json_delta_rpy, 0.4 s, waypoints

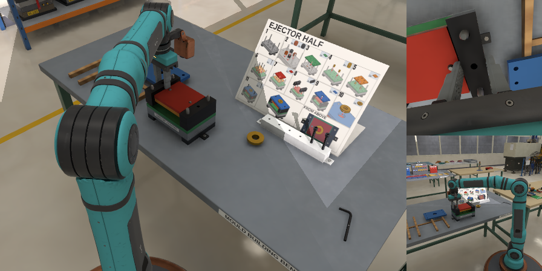R 406 487 123, 0 0 -100, -25 97 0, 34. Base. Camera 25 -404 793, 38 62 -69, 86 -51 1

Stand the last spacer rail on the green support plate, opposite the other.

{"arm": {"position": {"x": -0.1, "y": -0.4, "z": -0.1}, "grip": 0.44}, "base": {"forward": 0.1, "left": 0.1, "turn_left": 0.0}}
